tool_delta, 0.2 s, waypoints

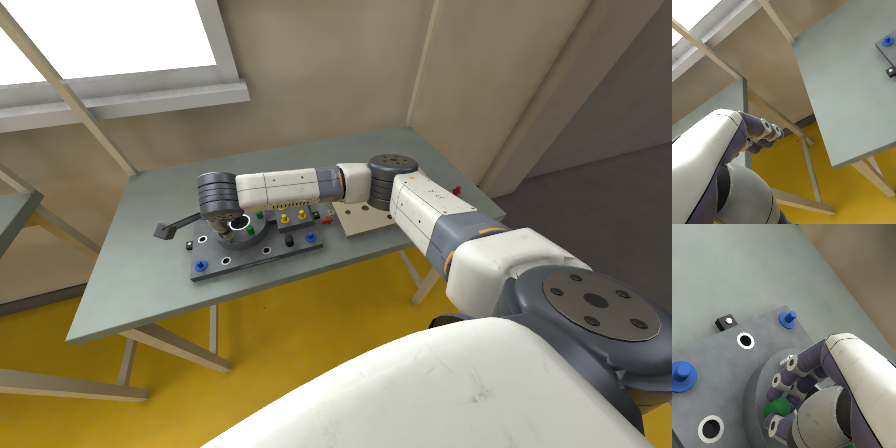R -284 470 360, 0 100 1, -68 -1 73, 7, tips 15 33 124, 24 55 125, 5 54 124, -10 43 56, -22 42 51. L -505 216 19, 0 100 0, 47 0 -88, 96, tips 15 12 123, 21 -106 124, 4 -106 125, -13 -107 122, -28 -104 102. Base. Head -28 50. Camera 541, 0 77 64, 100 0 0

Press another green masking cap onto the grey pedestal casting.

R499499490501500500527t500486500i501517500m500519500r500498502l500500502 L500499500500500500500 B500500500 E504499
